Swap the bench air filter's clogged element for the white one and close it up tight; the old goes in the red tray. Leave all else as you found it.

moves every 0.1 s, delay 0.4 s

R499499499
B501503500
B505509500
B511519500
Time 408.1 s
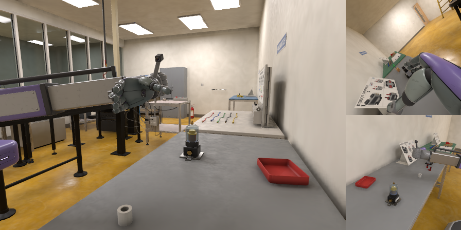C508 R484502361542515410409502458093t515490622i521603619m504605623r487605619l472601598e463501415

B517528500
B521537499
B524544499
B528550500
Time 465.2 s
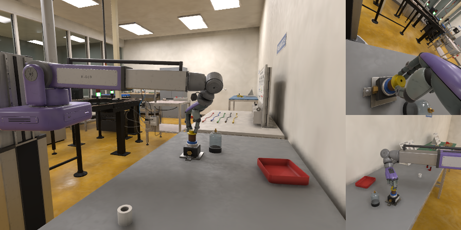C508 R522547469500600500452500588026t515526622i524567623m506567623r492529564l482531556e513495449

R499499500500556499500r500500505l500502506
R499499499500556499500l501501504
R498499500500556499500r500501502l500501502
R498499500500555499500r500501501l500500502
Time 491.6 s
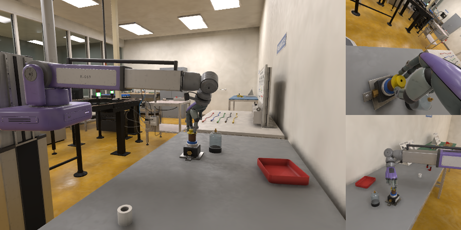C508 R522546469499600499484501599036t515521622i524572623m506572623r492529569l483531559e506495446

R499499500500556499500r499501502l500501505
R498499499500556499500
R498499499499556499500r500500501
R499499500499556499500
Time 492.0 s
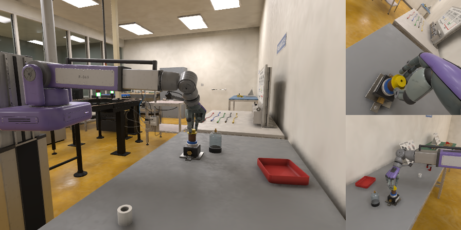C508 R522546469499600500557501582036t515522622i524573623m506573623r492531576l482532567e485494448

R499499500499555499500
R499499500499555499500
R500499500498555499500
R500499500498556499500
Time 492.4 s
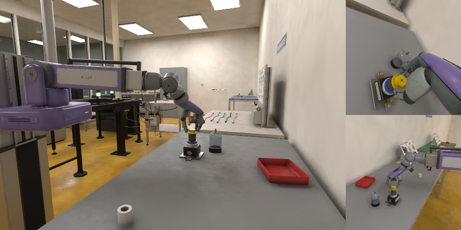C508 R522546468498600501598502520036t515522622i524573623m506573623r491531578l482532570e471494461

R501498500498556499500
R500498499498556500500
R500499499499556500500
R500499499499556501500
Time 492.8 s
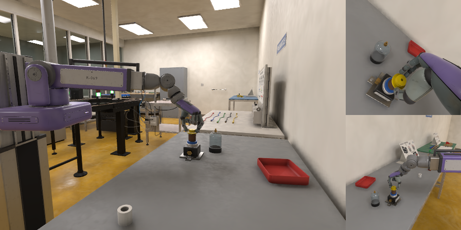C508 R522547469499600502585502448036t515522622i524573623m506573623r492531578l482532570e471494477

R500499499499556501500
R500499500499556501500
R499499500499556501500i500499500
R499499499500548502500t500504500i500496500m500497500
